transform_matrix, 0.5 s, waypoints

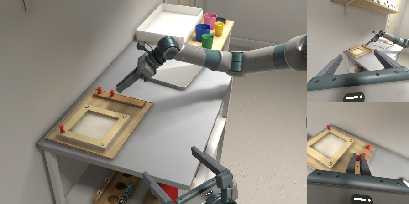R 761 -386 905, 73 8 -67, 10 -99 0, 15. L 527 205 1080, 56 -81 -16, -81 -58 12, 128. Base. Camera 514 848 1726, 7 -81 -58, -100 -9 0
right matrix: 0.671 0.103 0.734 0.761 0.067 -0.995 0.078 -0.386 0.738 -0.003 -0.675 0.905; gripper: 0.015
left matrix: 0.189 -0.806 0.561 0.527 -0.059 -0.579 -0.813 0.205 0.980 0.120 -0.157 1.080; gripper: 0.128
base: 0.000 0.000 0.000

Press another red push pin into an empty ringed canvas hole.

right matrix: 0.664 0.194 0.722 0.875 0.128 -0.981 0.146 -0.331 0.737 -0.004 -0.676 0.909; gripper: 0.000
left matrix: 0.189 -0.806 0.561 0.527 -0.062 -0.579 -0.813 0.206 0.980 0.119 -0.159 1.080
base: 0.000 0.000 -0.001
